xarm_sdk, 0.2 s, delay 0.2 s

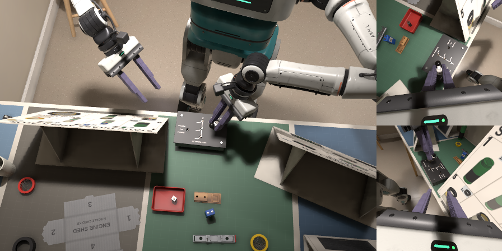R 378 -178 125, 26 65 -72, 93 -38 0, 50. L 402 49 92, 29 -23 -93, -63 -77 0, 18. Base. Camera 785 84 1023, -35 -12 -93, -31 95 0
right.set_servo_cartesian([378.1, -178.3, 124.7, -179.9, -44.2, 67.7])
right.set_gripper_position(334)
left.set_servo_cartesian([402.2, 48.7, 91.6, -180.0, -21.7, -39.3])
left.set_gripper_position(119)
base.move(0.0, 0.0, 0.0)

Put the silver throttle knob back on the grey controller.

right.set_servo_cartesian([378.2, -178.4, 124.7, -179.9, -44.2, 67.7])
left.set_servo_cartesian([401.9, 49.4, 84.6, -179.9, -21.8, -39.3])
left.set_gripper_position(1)
